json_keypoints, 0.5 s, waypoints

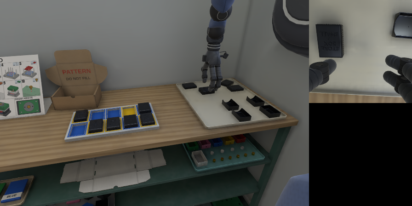R -151 -896 94, 1 1 -100, 6 100 1, 82, tips 0 -53 176, 15 52 178, -15 52 178. Base. Camera 337 -80 498, -20 -85 -49, -97 24 -2
{"arm": {"points": [-151.5, -896.4, 214.5, -153.6, -946.7, 94.2, -147.9, -844.8, 94.8], "thumb": [0.0, -52.8, 176.3], "index": [15.2, 51.7, 177.7], "middle": [-15.2, 51.9, 177.8]}, "base": [0.0, 0.0, 0.000]}

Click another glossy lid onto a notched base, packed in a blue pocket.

{"arm": {"points": [-343.2, -942.0, 198.9, -346.7, -993.4, 78.9, -340.1, -890.8, 78.8], "thumb": [0.0, -53.1, 176.3], "index": [15.2, 52.3, 177.7], "middle": [-15.2, 52.3, 177.8]}}
